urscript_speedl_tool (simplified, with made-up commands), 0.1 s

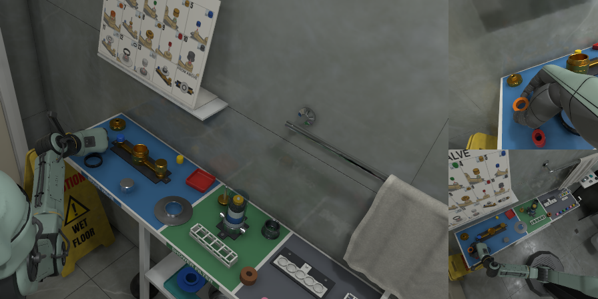R -344 970 1153, -26 64 72, 94 0 34, 20, tips 19 27 149, 20 81 150, 8 52 85, -14 48 75. Camera 988, 8 64 76, 99 -12 0

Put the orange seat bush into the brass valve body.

speedl(in_tool([0.027, 0.005, -0.035, 0.00, 0.00, 0.00]), a=5)
rq_move(244)
set_thumb([0.000, 0.000, 0.000])
set_index([0.000, 0.000, 0.000])
set_middle([0.000, 0.000, -0.011])
set_ring([0.000, 0.005, -0.011])
